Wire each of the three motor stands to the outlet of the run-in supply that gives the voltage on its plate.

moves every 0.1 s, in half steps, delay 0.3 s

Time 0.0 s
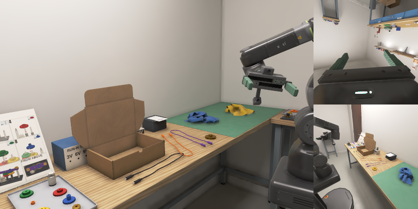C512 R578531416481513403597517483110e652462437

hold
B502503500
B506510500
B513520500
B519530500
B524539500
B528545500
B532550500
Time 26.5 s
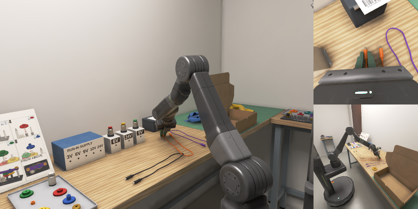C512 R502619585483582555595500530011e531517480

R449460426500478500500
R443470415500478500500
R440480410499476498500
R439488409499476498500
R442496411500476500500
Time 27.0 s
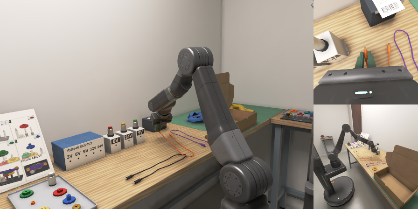C512 R493608572476582552591500542011e533509469

R445502416501478502500
R451508425498480501500
R457514435498482501500
R463518450500486500500
R469522463500488500500
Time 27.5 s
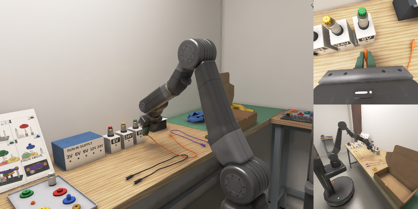C512 R476605549466582546579499561011e532503456

R475522482
R483516499
R490510506
hold
R502498499501500502500
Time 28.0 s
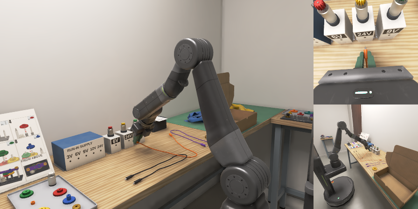C512 R466611537460582541571499570011e528504453

hold
hold
hold
hold
R499498505500498500500
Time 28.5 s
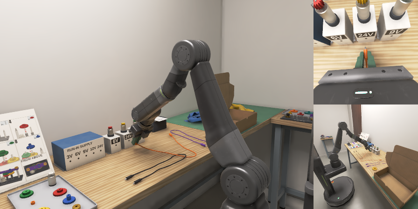C512 R465612538460582541571500570011e527505454

R494496510
R492496514
R490498515
R490498515
R490498511
R491496508
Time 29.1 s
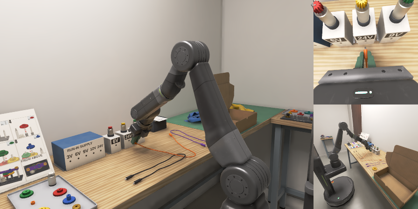C512 R464612540459582541571500571011e526505456

R492498507
R491498508
R492498510
R489498509
R488498512
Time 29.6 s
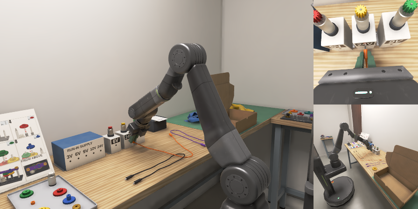C512 R461612543459582541571500571011e524507458

R487498513
R487498513
R488498512
hold
R492498507
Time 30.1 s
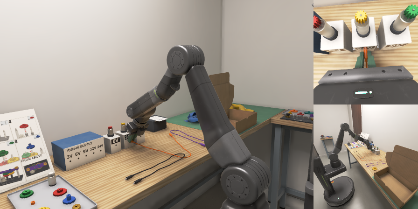C512 R459612545460583540571500571011e523509459

R497498502
hold
R497498502
R497498502
hold
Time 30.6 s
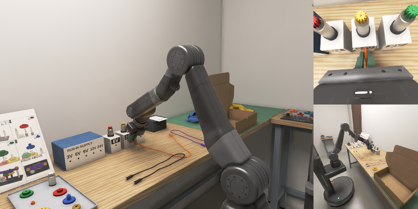C512 R459612545460583540571500571011e523508459

hold
R501498497
R504498495
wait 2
R504498495499500498519
hold
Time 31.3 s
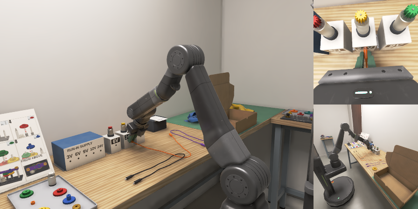C512 R459612545459582541571500571011e523508459

hold
hold
hold
hold
R504492495
R509478488
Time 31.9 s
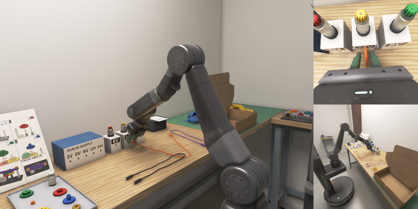C512 R460612545460582541571499571030e523508459

R524472493500502500500
R540474509500506500500
R556482532500512500500
R572492555500520500500
R582498567500524500500
R587500572500526500500
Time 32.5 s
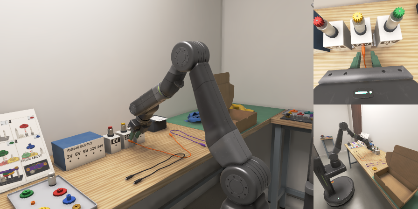C512 R464607545461582541572500569030e527505456

R588500573500528500500
R588500573500528500500
R586502570500526500500
R582504567502524499500
R576502562502524499500
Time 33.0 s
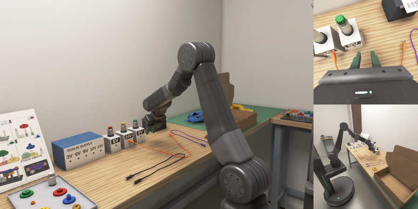C512 R486607563471582549586500552030e533506463

R568502555503522501500
R557502545502516499500
R548502537500512500500
R533508524500510500500
R518514510
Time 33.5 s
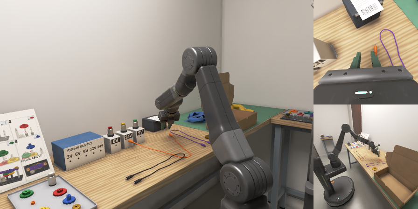C512 R508608581482582554595500531030e537510473

R504514500
hold
hold
hold
hold
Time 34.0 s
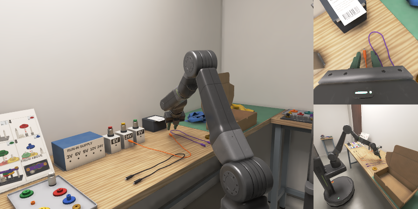C512 R515611587486582555597500524030e538513478

hold
R498506501497498499500
R495514503492498498500
R493518504488496496500
R494520501486494497500
R496524500489496497500
R498524501493498497500
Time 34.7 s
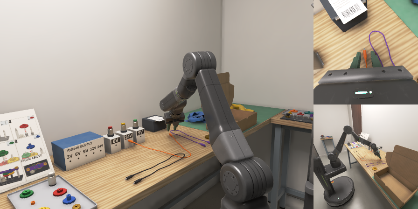C512 R515613588486584553597500525030e538515480

R497520499
R499512498498500501500
R501506497
hold
hold
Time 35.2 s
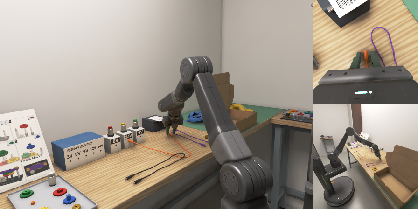C512 R513620589487588545596499528030e536519485

hold
hold
R499496498502500499470
hold
R501498497500500500500
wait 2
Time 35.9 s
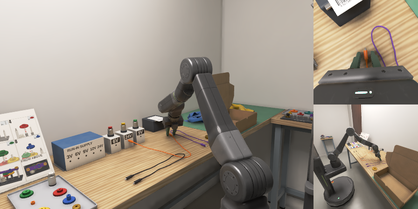C512 R513621589487589545596500528030e536519485

hold
R499492498
R497478495
R489464486500498500500
R476456475501496502500
R458454460503492501500
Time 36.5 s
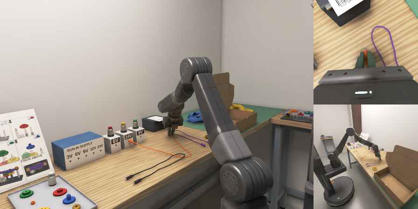C512 R513620589487589544596500528010e536519485

R441454444503488501500
R431456434503486501500
R426460430503486501500
R424464427503484501500
R423468422502484503500
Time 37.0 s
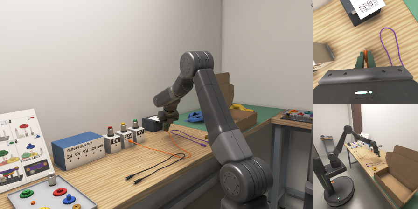C512 R504609581484588545594500534010e535513476

R422476421502484503500
R421484419501484502500
R423492418501484502500
R427498416501484502500
R427500416501486502500
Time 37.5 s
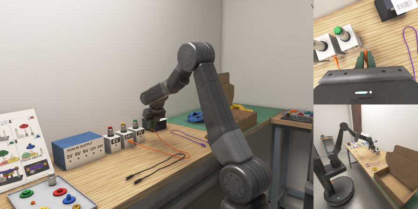C512 R483601561476586545588500547010e532506461

R426506414500486500500
R427510413497486499500
R430512414496486498500
R435514415496486498500
R439518417496488498500
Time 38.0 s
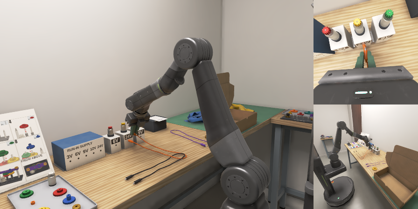C512 R462601538470586542581500559010e528503450

R446520425496490498500
R454522434497492499500
R461524446497494499500
R468524461499494498500
R473522479
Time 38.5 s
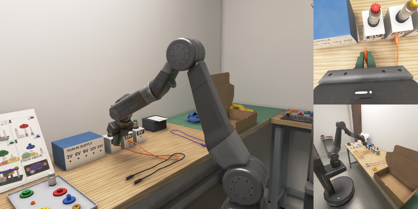C512 R444605515468588535574500568010e521504444

R482518497
R490510506
hold
hold
hold
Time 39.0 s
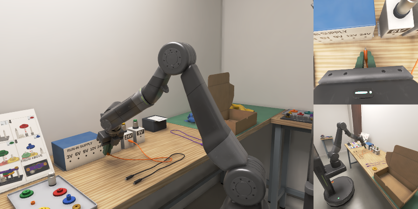C512 R435612507468589533571499571010e514507442

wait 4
R503500501
hold
hold
hold
R499496505
R494496513
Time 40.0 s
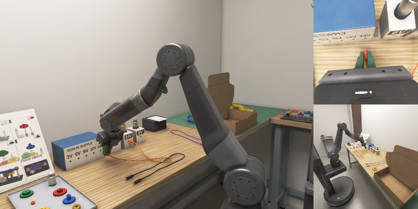C512 R435613508467589533571499571010e513507443

R491496517498498501500
R490496515
R490496515500500500500
R490498511
R492498510
R493498509
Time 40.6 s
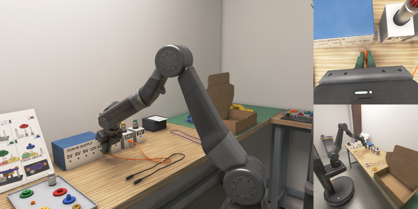C512 R433612511467589532570500571010e512509445

R491498508
R491498508
R491498512
R489498513
R488498514
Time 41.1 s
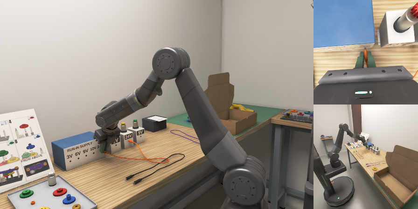C512 R430612514467589532570500571010e510510446

R489498513
R491498512
hold
R495498508
R499498503
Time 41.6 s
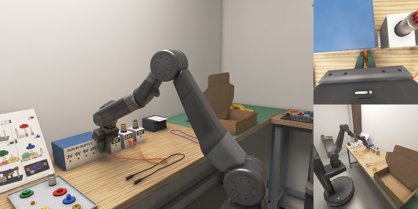C512 R428612515469590531570500571010e508512448

hold
hold
hold
R503498501
R506498499
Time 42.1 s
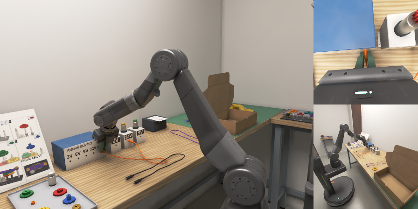C512 R428612515468589532570500571010e508511447

hold
hold
R505498497500500500520
hold
hold
hold
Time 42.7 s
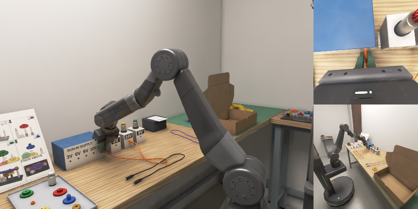C512 R428612515467589532570500571010e509511447

hold
R502498499
R505490497
R509478492500502500500
R517466485500498500500
R523456477500492500500
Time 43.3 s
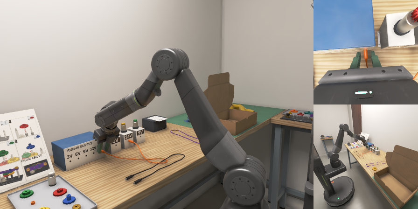C512 R429612515467589532570500571030e509511447

R528460469498482501500
R530474464498472501500
R530486464499466503500
R527494463499462503500
R525496464501462502500
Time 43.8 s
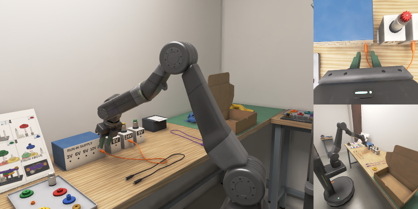C512 R434603510465589530565501576030e517505443

R526498466501462502500
R528498465501462502500
R530500464501462502500
R529500462501462502500
R529500462500462500500
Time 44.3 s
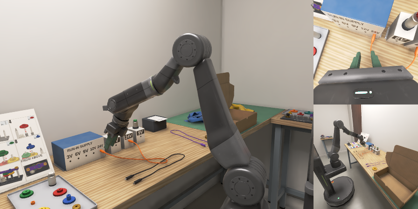C512 R441602500455588516535501593030e527501439

R529500462500462500500
R530502464501462502500
R530502464499462503500
R529502462498460501500
R530504464500460500500
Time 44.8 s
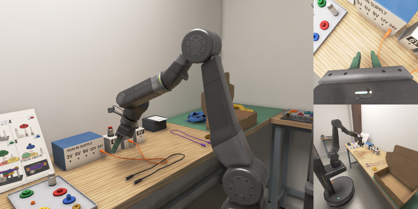C512 R448602490451587499500501600030e533498438

R530504464500462500500
R531504465499462503500
R531504465498462504500
R531504465497464502500
R532506467498464501500
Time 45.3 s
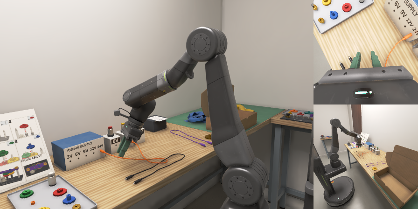C512 R456603480453586482464500593030e537497437

R531506470499466503500
R526506473499470503500
R522510478498476501500
R518518483498484501500
R512524488498490501500
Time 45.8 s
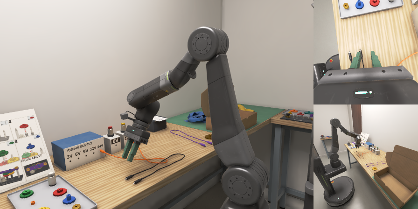C512 R464605471460585465434500576030e538497438

R506526494
R502520499
hold
hold
hold
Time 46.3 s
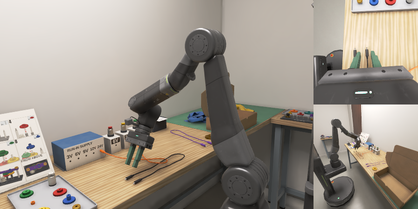C512 R468610467464584459424500565030e536498440

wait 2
R498508497
R495518496500502500500
R492528495500504500500
R494530494
R497526495
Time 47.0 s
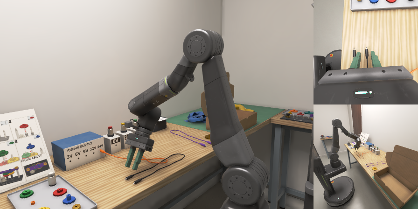C512 R467612467464584459425500566030e535498441

R498522497
R499516498500502500500
R501510497
R502506499
hold
